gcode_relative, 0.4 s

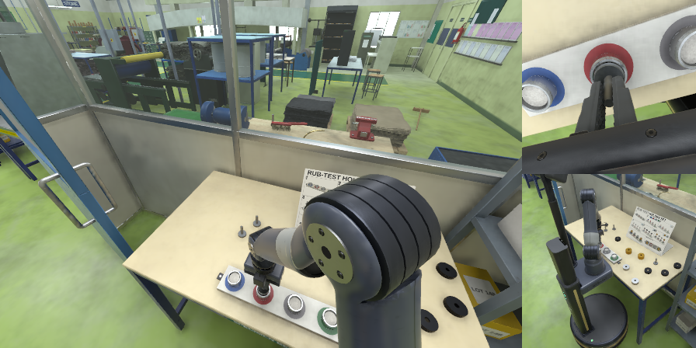R 290 283 88, -1 0 -100, -1 -100 0, 11. Base. Camera 21 187 753, 74 29 -61, 37 -93 0

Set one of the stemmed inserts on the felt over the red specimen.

G91 G1 X-0.4 Y-0.1 Z-6.7 A0.0 B0.0 C0.0 S7.4
